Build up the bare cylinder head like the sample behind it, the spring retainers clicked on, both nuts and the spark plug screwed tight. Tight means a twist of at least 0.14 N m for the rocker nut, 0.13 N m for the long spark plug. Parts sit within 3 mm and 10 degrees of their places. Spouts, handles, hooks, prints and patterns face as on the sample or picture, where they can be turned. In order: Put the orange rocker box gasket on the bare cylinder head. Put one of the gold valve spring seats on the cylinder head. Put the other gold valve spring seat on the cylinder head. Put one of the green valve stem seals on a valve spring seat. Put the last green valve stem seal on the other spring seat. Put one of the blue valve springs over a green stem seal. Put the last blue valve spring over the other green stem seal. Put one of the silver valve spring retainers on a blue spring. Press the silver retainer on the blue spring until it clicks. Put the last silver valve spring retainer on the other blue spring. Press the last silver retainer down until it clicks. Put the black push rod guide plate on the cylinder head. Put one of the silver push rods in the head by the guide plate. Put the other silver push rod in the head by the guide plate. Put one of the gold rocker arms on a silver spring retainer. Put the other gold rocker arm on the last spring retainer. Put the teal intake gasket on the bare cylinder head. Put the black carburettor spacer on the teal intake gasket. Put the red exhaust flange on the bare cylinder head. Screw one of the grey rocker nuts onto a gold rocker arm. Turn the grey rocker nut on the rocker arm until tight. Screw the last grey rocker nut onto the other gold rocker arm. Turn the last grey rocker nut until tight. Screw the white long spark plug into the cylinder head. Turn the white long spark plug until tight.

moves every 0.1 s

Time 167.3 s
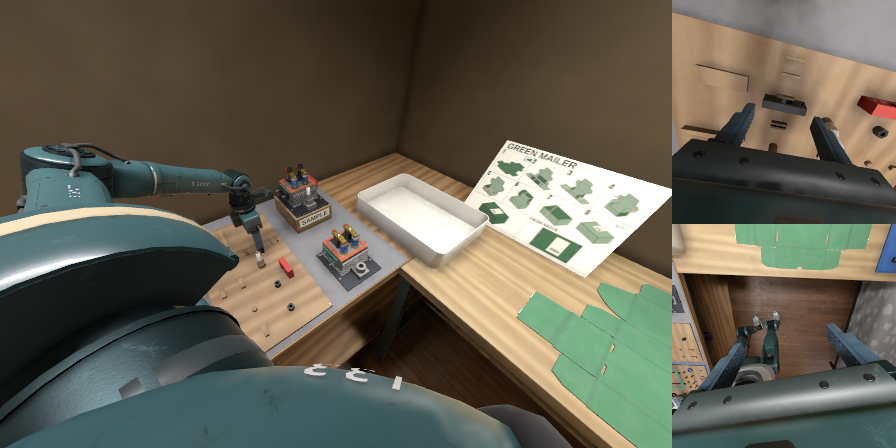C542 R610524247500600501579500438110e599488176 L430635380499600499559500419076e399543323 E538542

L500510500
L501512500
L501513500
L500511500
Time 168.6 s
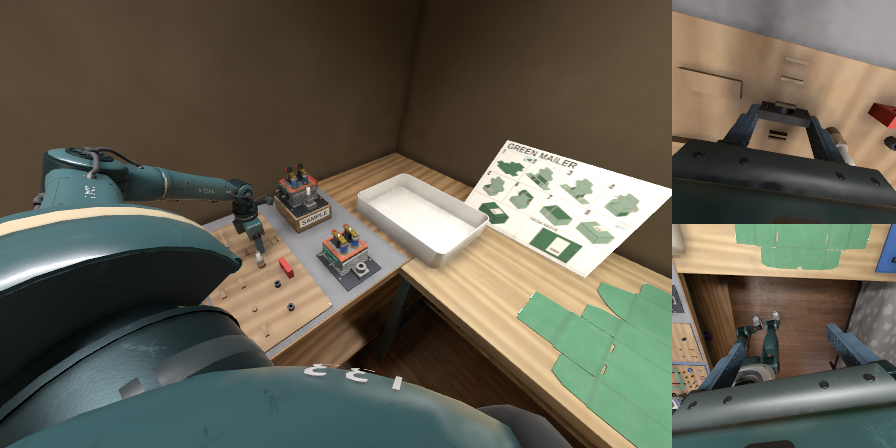C542 R610524247500600501579500438110e599488176 L430642380499600499559500419064e402545325 E538542

hold
L500500500500500500492
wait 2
L500498500
L500493500
L502485499
L505476497
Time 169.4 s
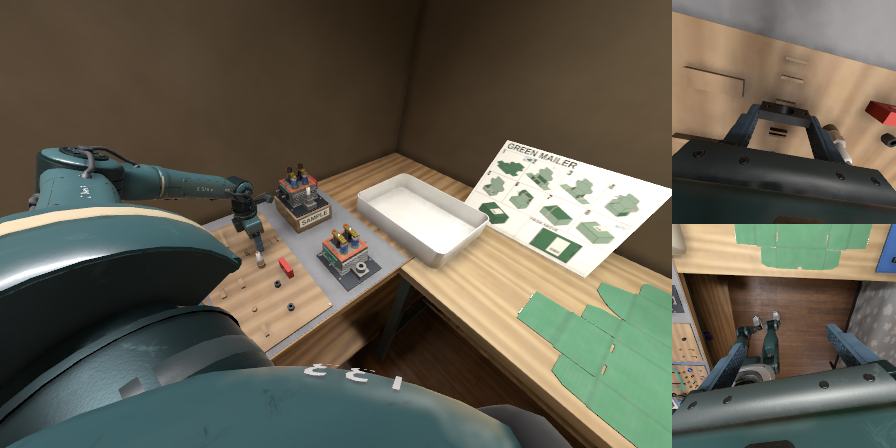C542 R610524247500600501579500438110e599488176 L430639380499600499559500419064e401544324 E538542

L516475493
L531481486
L542489480
L547492478
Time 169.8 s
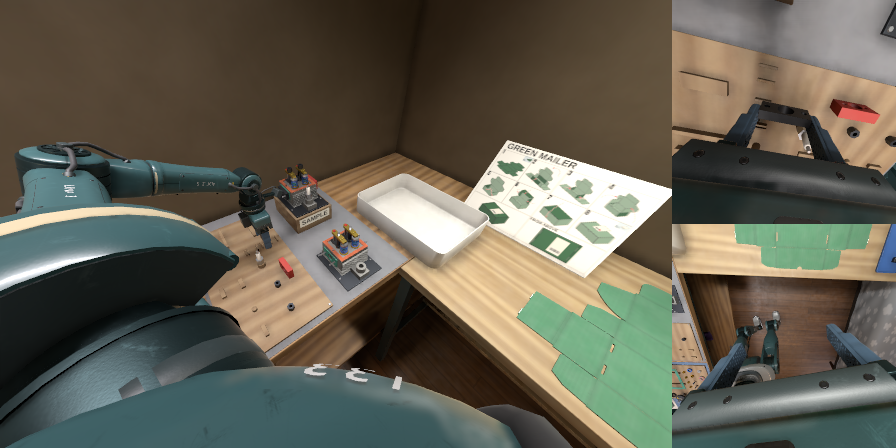C542 R610524247500600501579500438110e599488176 L441631375499600499559500419064e399542323 E538542

L547493478
L547494478e512500513
L547495478e515499515
L548495478
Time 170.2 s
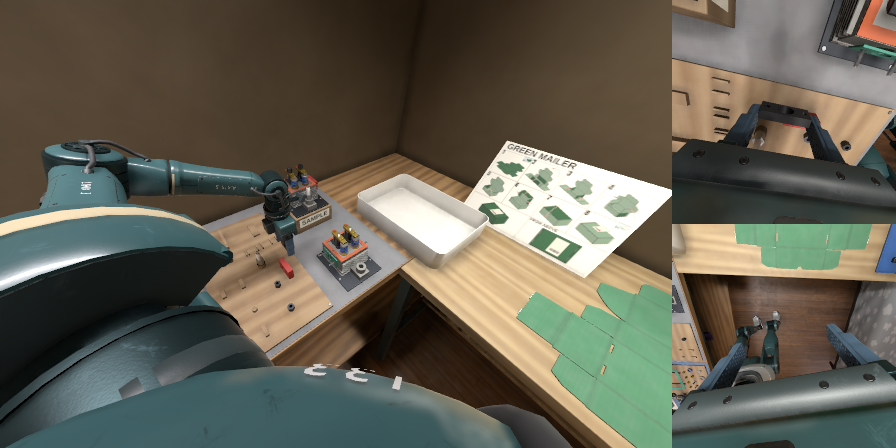C542 R610524247501600501579500438110e599488176 L459629367499600499559500419064e404543327 E538542

L547495477
L547495478
L540503481
L529516487
